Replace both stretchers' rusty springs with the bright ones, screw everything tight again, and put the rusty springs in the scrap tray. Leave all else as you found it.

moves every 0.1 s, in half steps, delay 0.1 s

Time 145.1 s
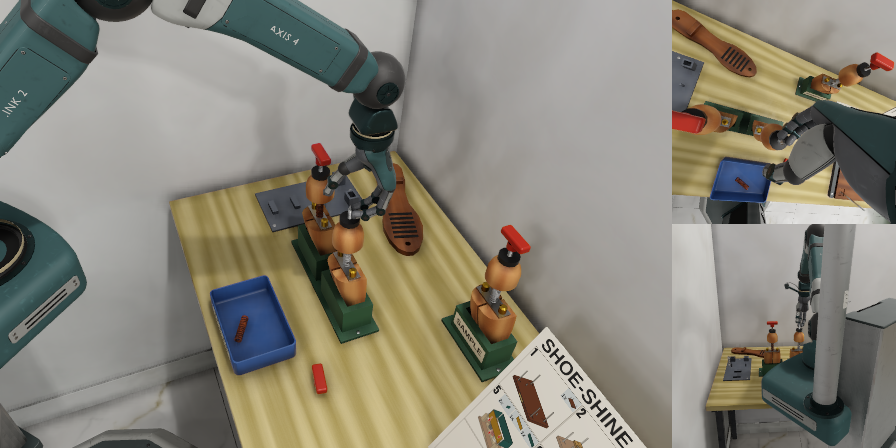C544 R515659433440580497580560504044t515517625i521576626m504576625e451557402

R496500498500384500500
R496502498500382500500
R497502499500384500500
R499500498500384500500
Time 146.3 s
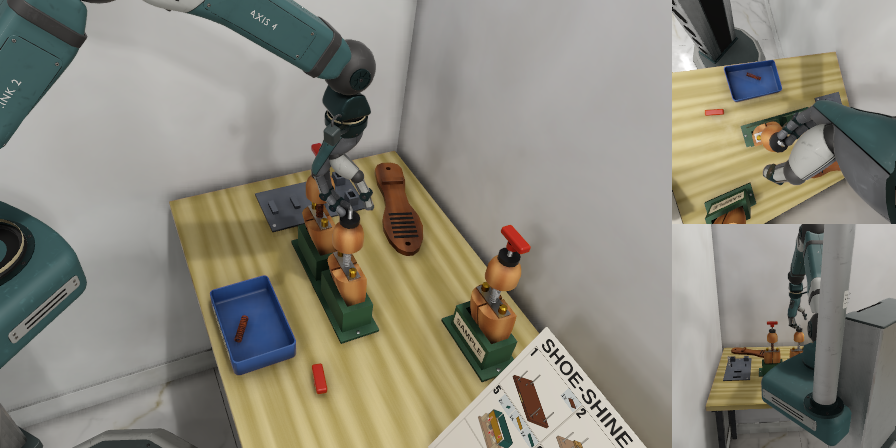C544 R519659430553580472430560538044t515517625i521576626m504576625e446554405

R504502500500398500500
R503502501500420500500
R501500502500446500500
R500500500500472500500
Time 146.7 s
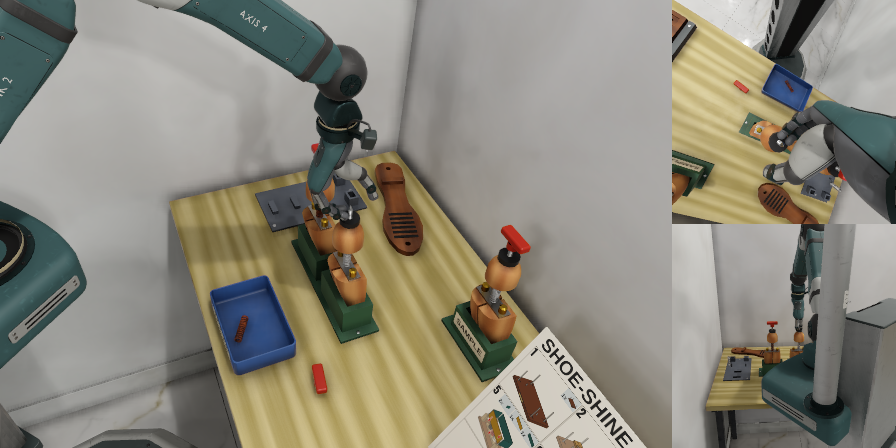C544 R520659432559580511422560486044t515517625i521576626m504576625e444551403

hold
hold
hold
R500508500
R500518500
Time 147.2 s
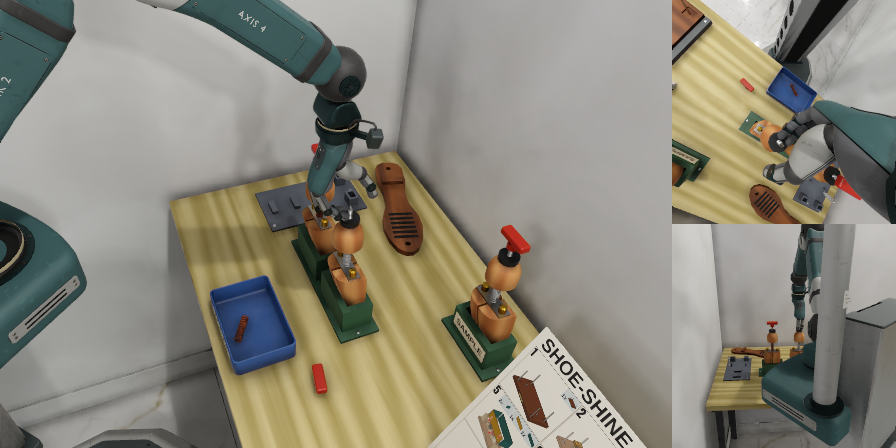C544 R520659432558580515423560480044t515517625i521576626m504576625e443551403

R500522500500502500500
R500522500500508500500i500502500
R501520502500528500500i500505500m500504501
R504516502498554501500i500508501
